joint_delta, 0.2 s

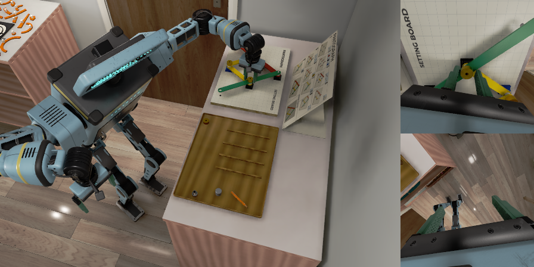R joints 19 124 31 118 126 -86 40, 394 -338 236, 0 0 -100, 0 -100 0, 110. L joints 59 89 -22 100 -90 96 -70, 414 556 74, 0 0 -100, -99 -15 0, 36. Torso joints 343. Base. Camera 994 -493 1239, -39 45 -80, 78 62 -4

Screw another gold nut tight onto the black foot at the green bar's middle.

L495502503501502495769500 B500500500
